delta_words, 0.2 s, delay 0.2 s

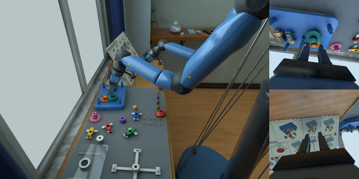R 6 534 1112, -75 66 2, -3 0 -100, 30. L -157 533 797, -39 92 3, -9 -1 -100, 31. Base. Camera 1502, -2 55 83, 100 4 0

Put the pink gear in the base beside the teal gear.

R right 0 L left 39 up 9 near 72 tipaway 1 cw 1 tipleft 9 open 7 B500500500
